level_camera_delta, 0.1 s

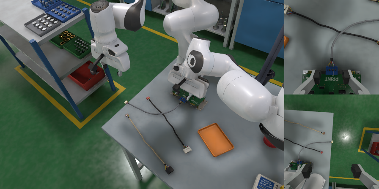R -218 643 680, -7 99 -13, -78 3 62, 80. L 91 833 655, -31 88 -35, -74 0 67, 42. Camera 912, -10 77 63, 99 13 0

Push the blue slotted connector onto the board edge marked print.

R500500500 L495459495500500500518
